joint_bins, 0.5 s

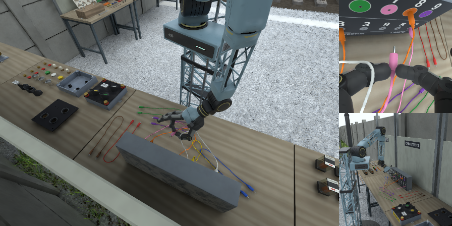R joints -52 59 4 127 83 -49 53, 481 260 179, 59 -40 -70, 1 -87 50, 5, tips 0 -19 159, 30 95 176, 0 10 162, -30 94 176. Torso joints 822. Camera 778 549 855, -43 -46 -78, -71 71 -3

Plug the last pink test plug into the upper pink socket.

125 145 109 127 72 114 126 0 128 128 128 128 128 128 128 128 128 128 128 128 128
